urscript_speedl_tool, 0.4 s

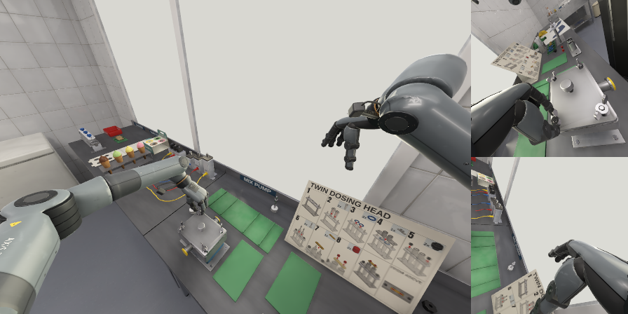R 292 237 381, 0 100 0, 4 0 100, 96, tips 17 -13 122, 29 106 123, 6 107 125, -18 107 121. L -163 582 456, 0 100 0, -95 0 30, 9, tips 18 -28 124, 25 -64 125, 6 -44 75, -13 -40 67. Base. Camera 719, 0 55 84, 100 0 0

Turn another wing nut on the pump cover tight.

speedl(in_tool([0.000, 0.000, 0.000, 0.00, 0.00, 0.00]), a=5) # right
rq_move(0) # right
set_thumb([0.000, 0.000, 0.000]) # right
set_index([0.000, 0.000, 0.000]) # right
set_middle([0.000, 0.000, 0.000]) # right
set_ring([0.000, 0.000, 0.000]) # right
speedl(in_tool([0.003, -0.004, 0.000, 0.01, 0.01, 1.31]), a=5) # left
rq_move(255) # left
set_thumb([-0.006, -0.006, -0.001]) # left
set_index([0.000, 0.000, 0.000]) # left
set_middle([0.000, 0.000, 0.000]) # left
set_ring([0.000, 0.000, 0.000]) # left
set_base([0.000, 0.000, -0.002])
